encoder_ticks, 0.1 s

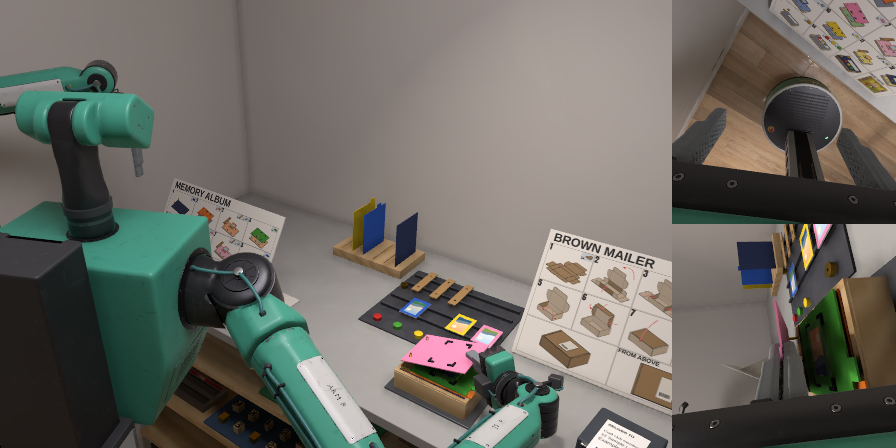R joints 116 138 -121 100 -31 61 -11, 297 -632 113, 84 50 -21, -11 -24 -97, 1. L joints 134 48 -104 113 -56 97 -116, 454 211 394, 0 0 -100, 0 -100 0, 110. Torso joints 596. Base. Camera -703 -574 893, 87 20 -44, 22 -98 0
3371,3619,672,3187,1697,2739,1917,1,3575,2593,864,3339,1414,3147,727,110,596,0,0,2048

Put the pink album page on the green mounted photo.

3373,3619,668,3184,1697,2740,1915,0,3575,2593,864,3339,1414,3147,727,110,596,0,0,2048
